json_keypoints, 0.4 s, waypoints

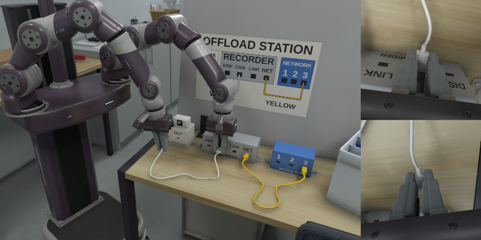R 412 91 59, 12 10 -99, -96 -25 -15, 12. L 557 234 43, -2 2 -100, -96 -27 1, 16. Base. Camera 1008 -521 588, -58 68 -44, 76 65 0
{"right": {"points": [397.5, 79.3, 177.8, 427.6, 95.5, 61.7, 397.1, 87.4, 57.0]}, "left": {"points": [559.0, 231.1, 162.6, 539.9, 229.3, 42.8, 574.4, 238.9, 42.5]}, "base": [0.0, 0.0, 0.000]}

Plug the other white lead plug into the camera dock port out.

{"right": {"points": [397.3, 79.6, 178.0, 421.7, 94.3, 61.0, 402.6, 89.2, 58.0]}, "left": {"points": [557.9, 230.8, 163.5, 533.6, 228.0, 43.6, 579.6, 240.9, 43.5]}, "base": [0.0, 0.1, 0.000]}
